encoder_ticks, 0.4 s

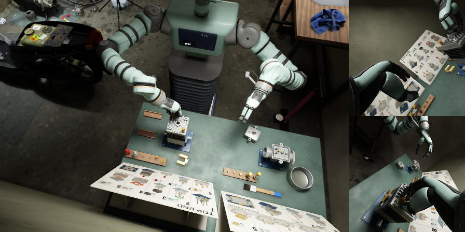R joints 99 47 -62 84 135 -82 -6, 541 -19 207, 0 -1 -100, 6 100 -1, 11, tips 13 28 104, 20 52 105, 5 52 105. L joints 39 64 6 132 84 -92 60, 508 259 242, 41 -13 -90, -86 26 -43, 37, tips 12 -14 105, 17 -64 105, 4 -64 106. Torso joints 185. Base. Camera 933 93 969, -45 -12 -89, -24 97 -1
3170,2582,1337,2999,3586,1113,1981,11,13,28,104,20,52,105,5,52,105,2486,2778,2118,3545,3005,999,2731,37,12,-14,105,17,-64,105,4,-64,106,185,0,0,2048

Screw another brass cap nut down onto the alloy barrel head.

3195,2628,1288,3095,3449,1223,2194,5,13,27,105,20,46,105,5,45,105,2485,2778,2120,3546,3006,999,2731,37,12,-14,105,17,-64,105,4,-64,105,185,0,0,2048
